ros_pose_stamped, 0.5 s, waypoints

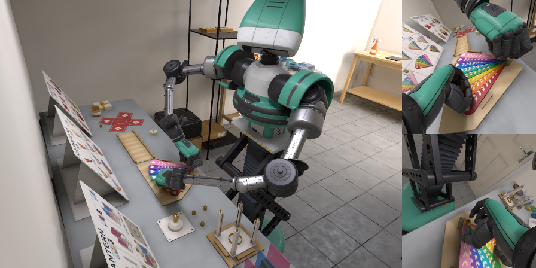R 303 -99 32, 2 0 -100, -52 85 -1, 12, tips 17 28 106, 18 66 108, 7 44 74, -10 40 65, -22 39 60. L 422 -34 11, -27 -22 -94, -19 97 -17, 0, tips 17 -38 106, 19 -56 108, 6 -43 74, -10 -40 66, -21 -39 60. Base. Camera 800 743 747, -47 -73 -49, -86 51 6
right_pose: {position: {x: 0.3032, y: -0.0986, z: 0.0320}, orientation: {x: -0.270, y: 0.963, z: -0.002, w: 0.008}}
right_gripper: {position: 0.0120}
right_thumb: {thumb_x: 0.0168, thumb_y: 0.0277, thumb_z: 0.1062}
right_index: {index_x: 0.0177, index_y: 0.0657, index_z: 0.1076}
right_middle: {middle_x: 0.0066, middle_y: 0.0436, middle_z: 0.0741}
right_ring: {ring_x: -0.0099, ring_y: 0.0404, ring_z: 0.0646}
right_little: {little_x: -0.0216, little_y: 0.0391, little_z: 0.0596}
left_pose: {position: {x: 0.4215, y: -0.0342, z: 0.0113}, orientation: {x: 0.082, y: -0.981, z: 0.099, w: 0.147}}
left_gripper: {position: 0.0000}
left_thumb: {thumb_x: 0.0174, thumb_y: -0.0379, thumb_z: 0.1057}
left_index: {index_x: 0.0186, index_y: -0.0557, index_z: 0.1077}
left_middle: {middle_x: 0.0058, middle_y: -0.0434, middle_z: 0.0742}
left_ring: {ring_x: -0.0098, ring_y: -0.0405, ring_z: 0.0663}
left_little: {little_x: -0.0213, little_y: -0.0388, little_z: 0.0598}
base: {forward: 0.0000, left: 0.0000, turn_left: 0.000}

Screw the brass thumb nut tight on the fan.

right_pose: {position: {x: 0.2981, y: -0.0955, z: 0.0320}, orientation: {x: -0.720, y: 0.694, z: -0.004, w: 0.004}}
right_gripper: {position: 0.0127}
right_index: {index_x: 0.0179, index_y: 0.0657, index_z: 0.1075}
right_middle: {middle_x: 0.0066, middle_y: 0.0436, middle_z: 0.0743}
right_ring: {ring_x: -0.0099, ring_y: 0.0404, ring_z: 0.0657}
right_little: {little_x: -0.0210, little_y: 0.0390, little_z: 0.0597}
left_pose: {position: {x: 0.4214, y: -0.0343, z: 0.0079}, orientation: {x: 0.083, y: -0.981, z: 0.100, w: 0.146}}
left_gripper: {position: 0.0006}
left_thumb: {thumb_x: 0.0174, thumb_y: -0.0351, thumb_z: 0.1082}
left_index: {index_x: 0.0180, index_y: -0.0561, index_z: 0.1077}
left_middle: {middle_x: 0.0057, middle_y: -0.0435, middle_z: 0.0734}
left_ring: {ring_x: -0.0099, ring_y: -0.0399, ring_z: 0.0657}
left_little: {little_x: -0.0215, little_y: -0.0388, little_z: 0.0592}
base: {forward: 0.0000, left: 0.0000, turn_left: -0.001}
